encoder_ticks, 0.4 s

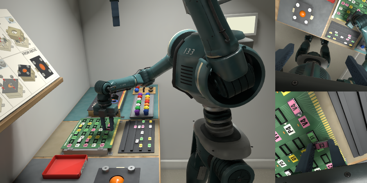R joints 43 40 -53 101 -123 98 -21, 445 -208 932, 0 0 -100, -93 37 0, 31. L joints 157 4 -117 69 -23 103 -125, 353 0 1438, 0 0 -100, 0 -100 0, 110. Torso joints 506. Base. Camera 339 830 1482, -5 -94 -34, -100 7 -7
2537,2498,1449,3192,646,3167,1804,31,3829,2093,718,2828,1784,3216,630,110,506,0,0,2048

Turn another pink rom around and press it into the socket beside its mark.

2690,2398,1345,2936,687,3096,1154,15,3829,2094,718,2831,1784,3214,630,110,507,0,0,2048
